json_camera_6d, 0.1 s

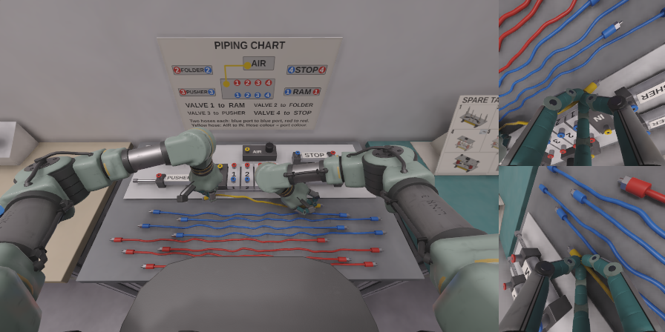R 212 135 733, 66 44 61, -75 47 48, 4, tips 0 -11 147, 9 3 149, -9 3 149. L -124 93 683, 0 59 81, -100 -5 4, 0, tips 0 5 143, 7 0 148, -7 -1 147. Base. Head 0 50. Camera 671, 0 -64 -77
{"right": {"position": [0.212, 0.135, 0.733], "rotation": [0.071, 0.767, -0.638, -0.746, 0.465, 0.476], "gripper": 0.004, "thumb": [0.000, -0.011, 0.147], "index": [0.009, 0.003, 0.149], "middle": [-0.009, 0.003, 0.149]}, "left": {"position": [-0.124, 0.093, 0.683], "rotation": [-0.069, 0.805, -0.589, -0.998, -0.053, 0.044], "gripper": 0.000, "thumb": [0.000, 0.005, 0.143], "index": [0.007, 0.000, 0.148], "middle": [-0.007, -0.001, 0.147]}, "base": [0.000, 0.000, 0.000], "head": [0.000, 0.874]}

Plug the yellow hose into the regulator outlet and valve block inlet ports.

{"right": {"position": [0.210, 0.117, 0.712], "rotation": [0.071, 0.768, -0.636, -0.774, 0.445, 0.450], "gripper": 0.000, "thumb": [0.000, -0.007, 0.145], "index": [0.000, 0.000, 0.144], "middle": [0.000, 0.000, 0.144]}, "left": {"position": [-0.124, 0.093, 0.682], "rotation": [-0.069, 0.806, -0.588, -0.998, -0.053, 0.045], "gripper": 0.041, "thumb": [0.000, -0.015, 0.129], "index": [-0.031, 0.018, 0.112], "middle": [0.030, 0.017, 0.112]}, "base": [0.000, 0.000, 0.000], "head": [-0.001, 0.873]}
